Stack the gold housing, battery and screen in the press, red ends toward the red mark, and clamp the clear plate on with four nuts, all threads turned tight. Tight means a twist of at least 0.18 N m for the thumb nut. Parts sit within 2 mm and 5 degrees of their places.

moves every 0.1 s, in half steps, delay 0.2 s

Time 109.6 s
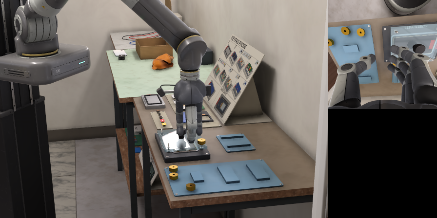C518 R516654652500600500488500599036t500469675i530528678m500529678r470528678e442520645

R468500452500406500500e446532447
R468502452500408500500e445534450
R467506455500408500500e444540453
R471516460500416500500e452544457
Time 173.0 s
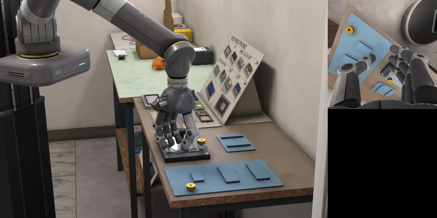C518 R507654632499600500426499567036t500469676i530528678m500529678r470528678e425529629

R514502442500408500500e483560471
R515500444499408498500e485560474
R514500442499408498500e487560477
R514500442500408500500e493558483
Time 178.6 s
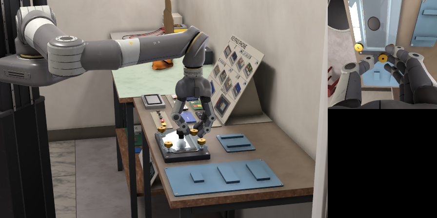C518 R520654665500600500598500522022t500478675i530516677m500523679r470517678e431583619

R510500604500406500500e557532539
R511500599500410500500e558532543
R509502593500418500500e553530544
R506506570500438500500e539530537
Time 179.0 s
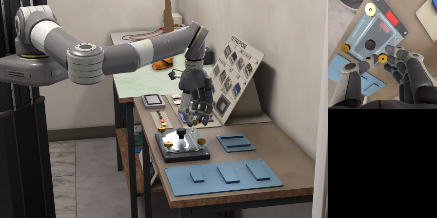C518 R522654688500600500559500581022t500478675i530516677m500523678r470517678e443590626

R502516539500464500500e520526523
R501516516502484499500
R499508503
hold
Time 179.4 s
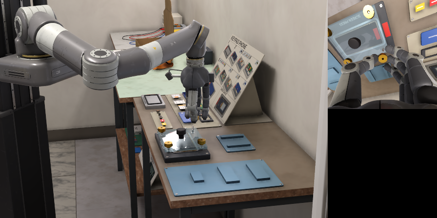C518 R524657701500600499523501597022t500478675i530516677m500523678r470517678e452596634

hold
hold
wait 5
R494508502
R487516502
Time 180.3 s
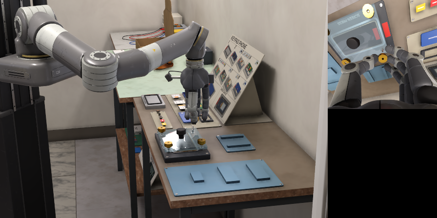C518 R523657701500600500522500598022t500478675i530516677m500523678r470517678e451598634

R488518501
R496516501
R498514501
R498514501
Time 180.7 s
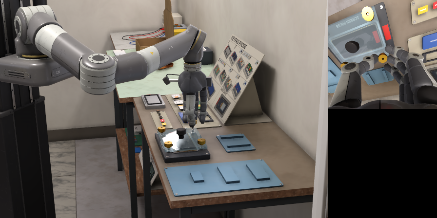C518 R521660701500600500522500598022t500478675i530516677m500523678r470517678e450600634

R500514500
R500512500e498514504
R500506500e501510504
hold
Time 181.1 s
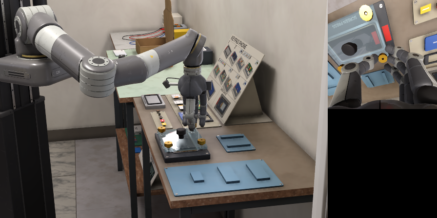C518 R521664701500600500522500598022t500478675i530516677m500523678r470517678e449602634

hold
hold
R500500500500526500500t500506498i500499500m500493498r500499499
R500500500500554500500e503476493
R499500498500576500500e503472493
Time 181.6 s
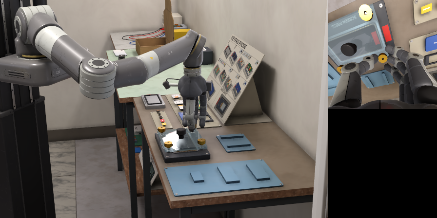C518 R521664701500600500522500598022t500477675i530516677m500523678r470517678e449603634

R497500499500594500500e504464492
R498500501500602500500e508458494
R498500501500602500500e506458494
R498500501500602500500
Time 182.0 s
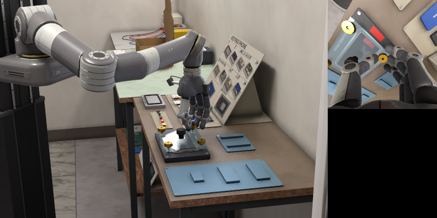C518 R521664701500600500563500578022t500478675i530515677m500523678r470516677e450596633

R498500501500602500500e504458495
R498500501502602499500
R500500500502604499500e503458498
R500500500501604502500e506462501
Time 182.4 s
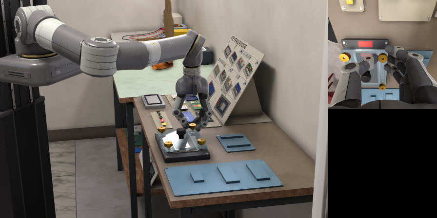C518 R521664701500600499600500501022t500478675i530515677m500523678r470516677e452586632

R501500502501602502500
R501500502500602500500e509456506
R500500500500602500500
R501500502500602500500e508460509
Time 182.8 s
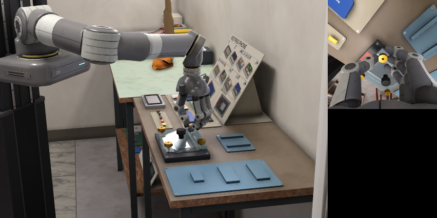C518 R521664702500600500571500430021t500478675i530515677m500523678r470516677e453577632

R501500502500604500500
R500500500500602500500e508458512
R500500500500602500500
R502500499500604500500e507458514
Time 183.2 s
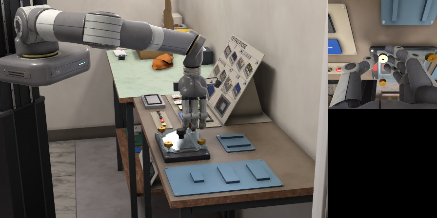C518 R521664702500600500500500400021t500478675i530515677m500523678r470516677e455567634

R502500499500604500500
R502500499500606500500e504454517
R500500500500608500500e506456520
R500498500500608500500
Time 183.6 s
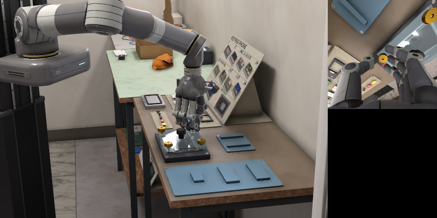C518 R521664702500600500436500423021t500478675i530515677m500523678r470516677e457557638

R501500497500608500500e508452526
R499500498500608500500e505456526
R499498498500608500500e506454530
R499500498500606500500
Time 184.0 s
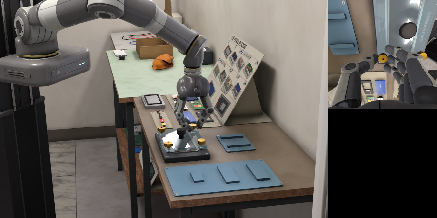C518 R522664702500600500400500505021t500478675i530515677m500523678r470516677e459546643

R499500498500608500500e507456536
R499498498500608500500
R500500500500606500500e508460540
R500500500500606500500
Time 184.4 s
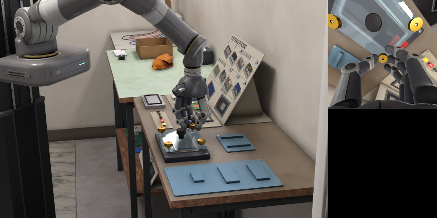C518 R522664701500600500436500577022t500478675i530515677m500523678r470516677e460536651

R497498499500608500500e508464545
R497498499500602500500
R500500500500584500500
R498500501501566502500e508468555
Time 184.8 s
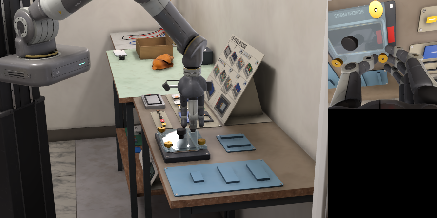C518 R521664701500600500513500599022t500478675i530515677m500523678r470516677e462527660

R498500501501560502500e512456586
R500498500498544501500e509464578
hold
R500500500500502500500
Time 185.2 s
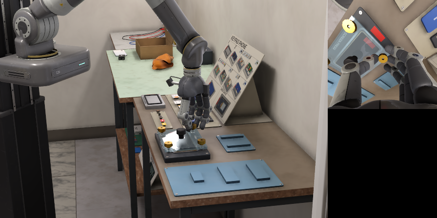C518 R521664701500600501565500576021t500478675i530515677m500523678r470516677e464519674

hold
R500498500500500500500t500505499
R500500500t500502499m500496499
R500500500500496500500t500500499m500501500
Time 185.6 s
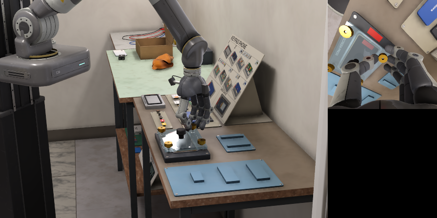C518 R521664701500600500571500571022t500478675i530515677m500523678r470516677e464518678

R500500500500482500500t500498500i500502500m500502500r500502500
R500500500500462500500t500497500i500504500m500503500r500504500
R500500500500434500500t500497500i500504500m500503500r500504500
R500500500500410500500i500503500
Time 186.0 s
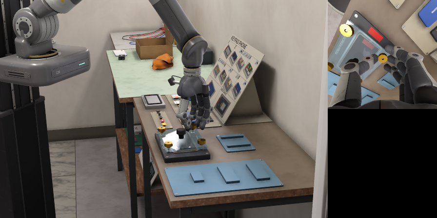C518 R521664701500600500566500575024t500476675i530515677m500524678r470516677e464518677

R500500500500396500500i500504500m500499500r500504500
R500500500500392500500i500505501r500504501
R500500500500394500500t500499500i500505501r500504501
R500500500500394500500i500504501r500503501e492534448
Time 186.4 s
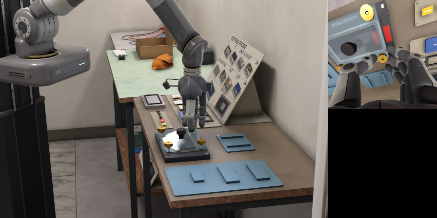C518 R521664701500600500509500600029t500474675i530519677m500527678r470520677e463522669

R500500500500392500500
R500500500502392499500
R501500502502394499500r500501500e492544452
R501502502500394500500
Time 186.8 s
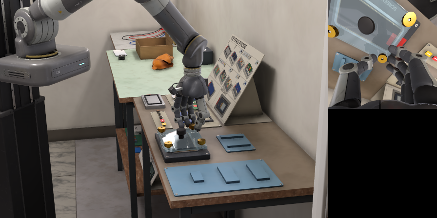C518 R521664701500600500432500574028t500473675i530524678m500525678r470524678e462529659

R500502500500392500500
R498500501500392500500e492546462
R498500501500394500500
R500500500500394500500e492548467
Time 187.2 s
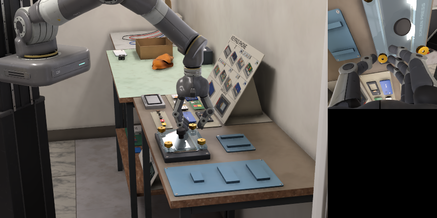C518 R521664701500600500400500500029t500473675i530524678m500525678r470525678e460538649

R500500500500392500500
R500500500500392500500e491548472
R498500501500394500500
R498502501500396500500e493550478
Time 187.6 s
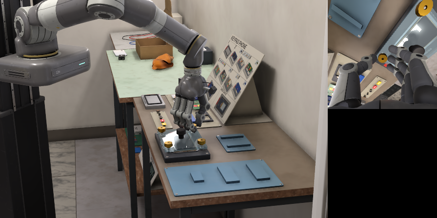C518 R521664702500600500432500426029t500473675i530524678m500525678r470525678e458548642

R498500501500398500500
R500500500500398500500e489544481
R500500500500398500500
R499502498500398500500e493550486
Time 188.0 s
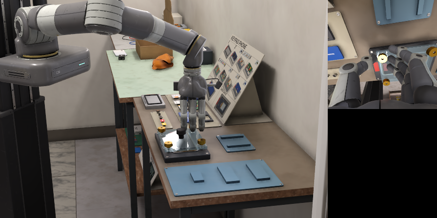C518 R521664702500600500496500400029t500473675i530524678m500525678r470525678e456559637

R500500500500398500500
R498500501500398500500e492546491
R499500498500398500500
R499500498500398500500
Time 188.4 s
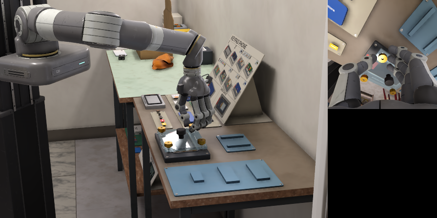C518 R521664702500600500568500427029t500473675i530524678m500525678r470525678e455569634

R500498500500398500500e496544498
R498502501498398501500e493554497
R500502500500398500500
R500502500500398500500e492544498
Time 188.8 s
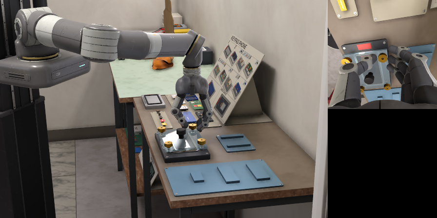C518 R521664702500600500600500506029t500473675i530524678m500525678r470525678e453579632

R502500499500398500500e494546502
R500500500500398500500e496544505
R500500500498400501500e497540507
R500500500497432499500
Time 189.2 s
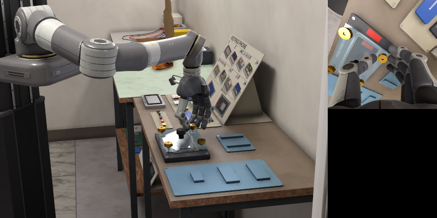C518 R521664701500600501566499575029t500473675i530524678m500525678r470525678e451589632

R500500500499474498500
R500500500500496500500i500501500
hold
Rt500502500i500498500m500498500r500498500
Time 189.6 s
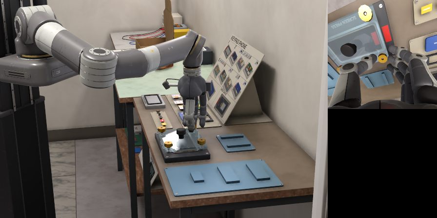C518 R521664701500600500521500598029t500473675i530525678m500525678r470525678e450595632

R500500500500502500500t500504500i500496500m500495500r500496500
R500500500500504500500
R500500500500506500500t500504500i500496500m500501500r500496500
R500500500500506500500t500502499i500499500m500499499r500500499
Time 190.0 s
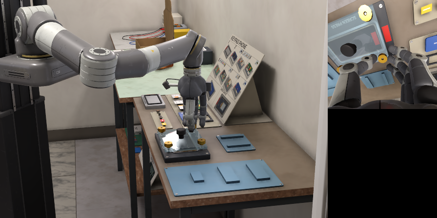C518 R521664701500600500522500598026t500474675i530523678m500524678r470523678e450595633

R499500498500520500500t500506497i500498499m500496498r500498499
R500500500500540500500t500510496i500496498m500493498r500497499e501486497
R500498500500566500500m500493498
R500498500500590500500t500509497i500497499m500492498r500497499e504462495
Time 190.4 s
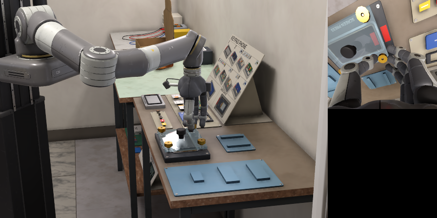C518 R521664701500600500531500595023t500477675i530520678m500523678r470521677e451594632

R499498503500600500500i500498500r500498499
R501498502500602500500m500491498r500498500e506458498
R501498502500602500500
R500498500500604500500t500509497i500499500e506456501
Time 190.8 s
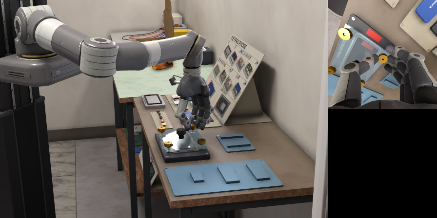C518 R521664701500600500581500559021t500478674i530517676m500523678r470517676e452586632

R500498500500604500500t500510497r500499500
R501498502500602500500i500499500e508462504
R503498501500602500500m500490497r500499500
R502500499502604499500i500499500e504454507
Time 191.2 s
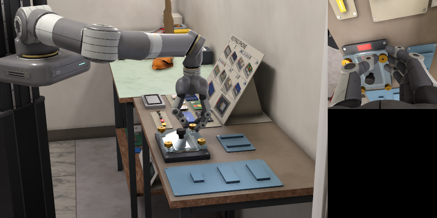C518 R521664702500600500600500494021t500478675i530516676m500523678r470516676e454576633

R502500499502604499500t500509497e507458510
R502498499500602500500
R502498499500602500500t500507498i500501500m500491498e506454513
R502498499500602500500r500501500
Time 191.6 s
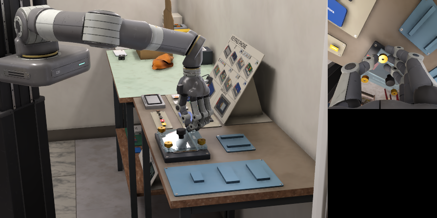C518 R521664702500600500566500425021t500479675i530515676m500523678r470515676e455566634

R501500497500604500500e507456517
R501500497500606500500t500506498
R500500500500606500500m500492497e507454522
R500500500500606500500
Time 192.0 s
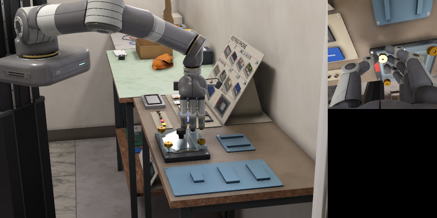C518 R521664702500600500484500401021t500478675i530515676m500523679r470516676e457556638

R499500498500608500500i500501500r500501500e507456524
R499498498500608500500
R499498498500608500500e507456532
R499500498500608500500t500508497i500499500r500499500
